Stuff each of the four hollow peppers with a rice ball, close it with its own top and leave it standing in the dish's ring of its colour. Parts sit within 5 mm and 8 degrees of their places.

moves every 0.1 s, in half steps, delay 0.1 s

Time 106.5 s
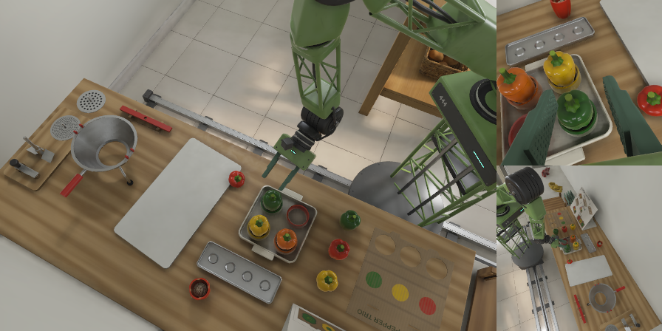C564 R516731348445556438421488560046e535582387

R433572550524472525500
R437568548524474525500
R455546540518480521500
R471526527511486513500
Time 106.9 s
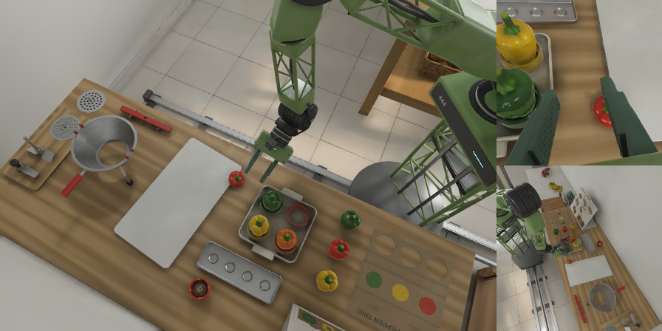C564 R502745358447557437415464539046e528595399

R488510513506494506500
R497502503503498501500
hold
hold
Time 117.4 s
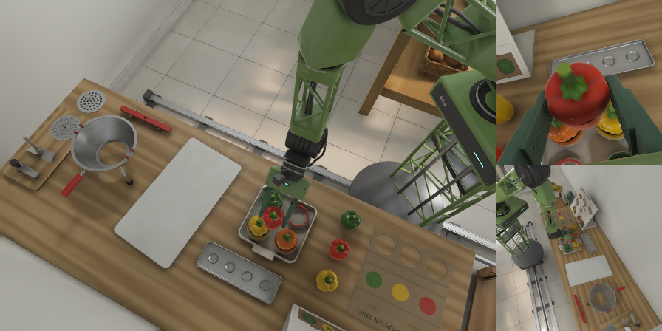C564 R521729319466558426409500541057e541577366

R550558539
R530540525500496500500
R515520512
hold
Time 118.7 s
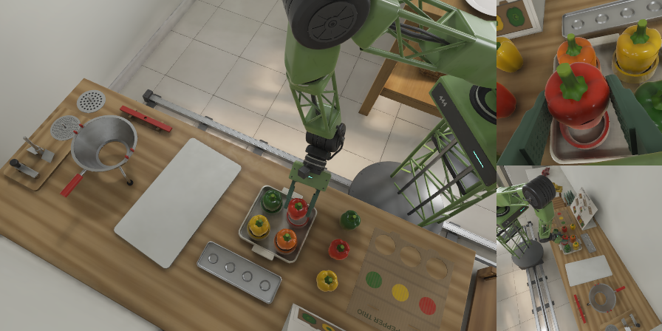C564 R539745328469558424408500538057e528598371

R503538501
R501530502
R500520500
R502514499
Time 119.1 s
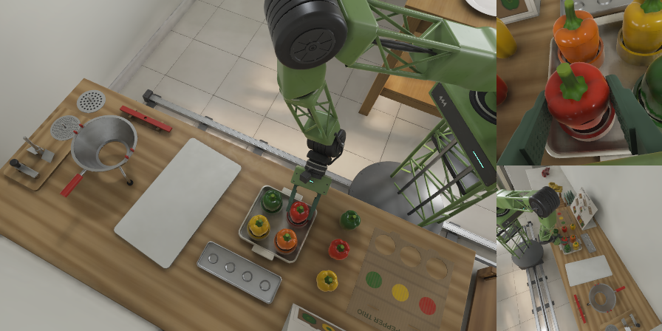C564 R540753329469557424408500538057e525607371

R502508499
R500502500500500500513
hold
hold
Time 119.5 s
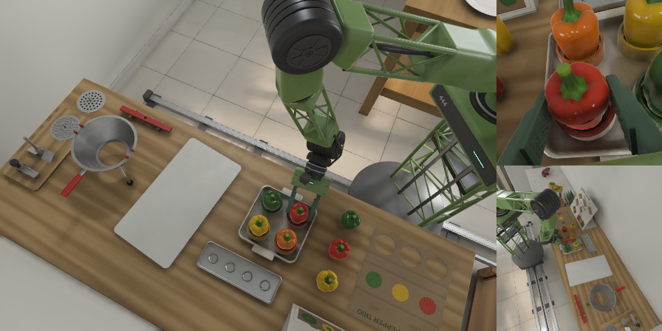C564 R540754328469557424408500538064e524608370

hold
hold
hold
R501488502
R501476502
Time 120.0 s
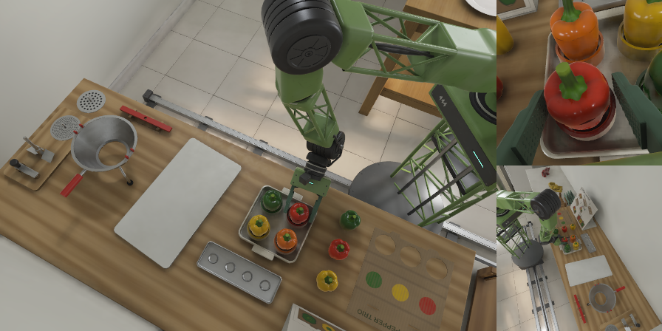C564 R540753329469558424408500538070e525607371

R501460504
R503448508
R507424521
R514408533500500500534
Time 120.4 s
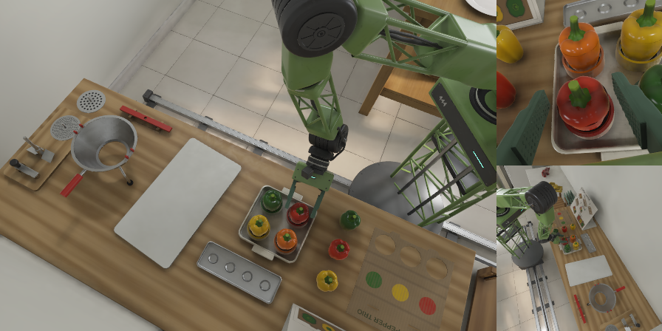C564 R541741331469558424408500538070e530593374

R518408545
R520418550
R517440543
R513462529
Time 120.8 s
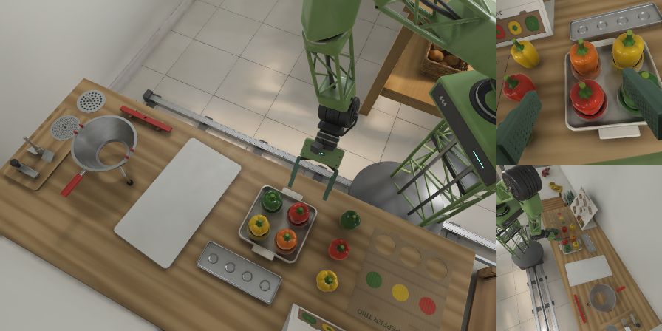C564 R545724341469558425408500538104e540574387

R504484511
R501496504
hold
hold
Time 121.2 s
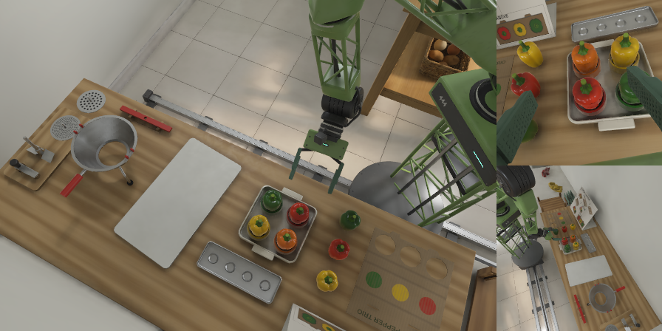C564 R546722342469558424408500538104e542572389

hold
hold
hold
hold
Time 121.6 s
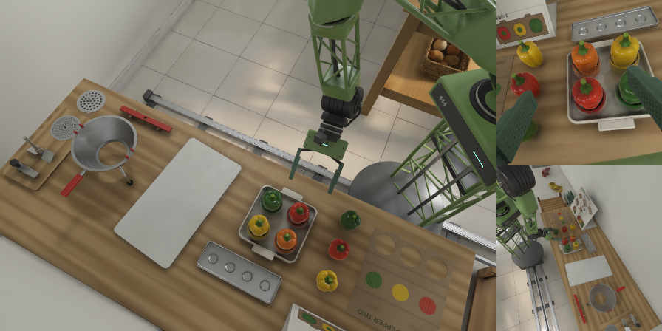C564 R546722342469558424408500538104e542572389

hold
hold
hold
hold
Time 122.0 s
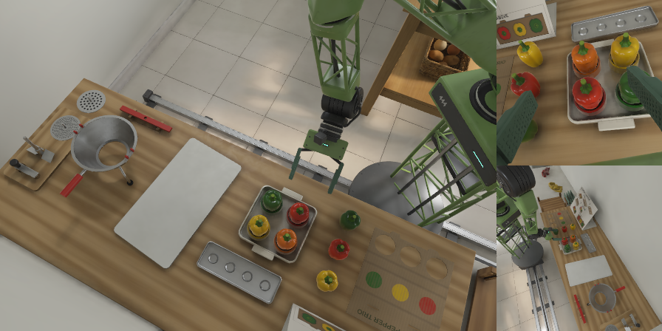C564 R546722342469558424408500538104e542572389

done
